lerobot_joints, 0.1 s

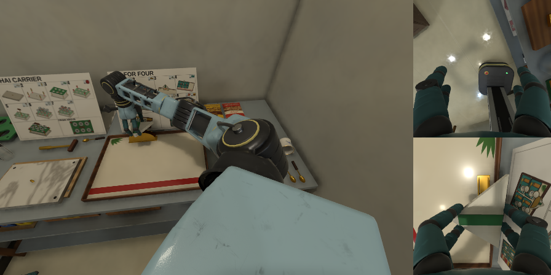R joints 56 36 -31 55 46 -101 61, 581 -402 899, 0 0 -100, 50 -87 0, 61, tips 20 -38 131, 19 40 131, -19 39 131, -19 -38 131. L joints 57 44 -64 106 -112 98 -35, 454 175 897, 0 0 -100, 0 -100 0, 112, tips 19 66 131, 19 -66 131, -19 -66 131, -19 66 131. Torso joints 703. Base. Head -67 49. Camera 85 -72 1400, 26 -60 -75, -92 -40 0
{"right_j1.pos": 56.3, "right_j2.pos": 35.9, "right_j3.pos": -31.4, "right_j4.pos": 55.3, "right_j5.pos": 46.1, "right_j6.pos": -100.8, "right_j7.pos": 60.7, "right_grip.pos": 55, "right_thumb_x.pos": 19.6, "right_thumb_y.pos": -38.0, "right_thumb_z.pos": 130.7, "right_index_x.pos": 18.6, "right_index_y.pos": 39.6, "right_index_z.pos": 131.2, "right_middle_x.pos": -18.6, "right_middle_y.pos": 39.3, "right_middle_z.pos": 131.3, "right_ring_x.pos": -18.6, "right_ring_y.pos": -38.5, "right_ring_z.pos": 131.4, "left_j1.pos": 57.2, "left_j2.pos": 44.1, "left_j3.pos": -63.5, "left_j4.pos": 106.4, "left_j5.pos": -111.5, "left_j6.pos": 98.3, "left_j7.pos": -34.8, "left_grip.pos": 100, "left_thumb_x.pos": 18.6, "left_thumb_y.pos": 66.1, "left_thumb_z.pos": 131.0, "left_index_x.pos": 18.6, "left_index_y.pos": -66.1, "left_index_z.pos": 131.0, "left_middle_x.pos": -18.6, "left_middle_y.pos": -66.1, "left_middle_z.pos": 131.0, "left_ring_x.pos": -18.6, "left_ring_y.pos": 66.1, "left_ring_z.pos": 131.0, "t1.pos": 702.5, "forward.pos": 0.0, "left.pos": 0.0, "turn_left.pos": 0.0, "pan.pos": -66.6, "tilt.pos": 48.8}

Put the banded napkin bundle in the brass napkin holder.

{"right_j1.pos": 55.9, "right_j2.pos": 35.8, "right_j3.pos": -31.4, "right_j4.pos": 55.3, "right_j5.pos": 46.1, "right_j6.pos": -100.4, "right_j7.pos": 60.8, "right_grip.pos": 42, "right_thumb_x.pos": 18.8, "right_thumb_y.pos": -28.9, "right_thumb_z.pos": 130.0, "right_index_x.pos": 21.6, "right_index_y.pos": 23.7, "right_index_z.pos": 130.1, "right_middle_x.pos": -15.6, "right_middle_y.pos": 24.3, "right_middle_z.pos": 129.3, "right_ring_x.pos": -15.6, "right_ring_y.pos": -22.5, "right_ring_z.pos": 129.4, "left_j1.pos": 57.2, "left_j2.pos": 44.1, "left_j3.pos": -63.5, "left_j4.pos": 106.4, "left_j5.pos": -111.5, "left_j6.pos": 98.3, "left_j7.pos": -34.8, "left_grip.pos": 100, "left_thumb_x.pos": 18.6, "left_thumb_y.pos": 66.1, "left_thumb_z.pos": 131.0, "left_index_x.pos": 18.6, "left_index_y.pos": -66.1, "left_index_z.pos": 131.0, "left_middle_x.pos": -18.6, "left_middle_y.pos": -66.1, "left_middle_z.pos": 131.0, "left_ring_x.pos": -18.6, "left_ring_y.pos": 66.2, "left_ring_z.pos": 131.0, "t1.pos": 702.5, "forward.pos": -0.2, "left.pos": -0.1, "turn_left.pos": 0.0, "pan.pos": -66.5, "tilt.pos": 48.8}
